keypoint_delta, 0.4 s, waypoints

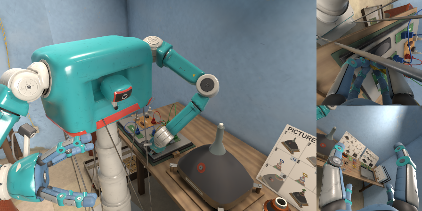R -133 299 303, 96 7 27, 27 -1 -96, 126, tips 0 -73 123, 72 0 123, 0 72 123, -72 0 123. L -24 738 903, -23 79 57, -81 -48 34, 3, tips 0 11 121, 8 0 120, 0 -5 119, -21 0 125. Base. Camera 801, 0 47 88, 100 0 0

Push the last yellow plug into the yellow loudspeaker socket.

R500500501 L509501504466487501511512490t500515501i513500502m500485503r492500498 B500500500
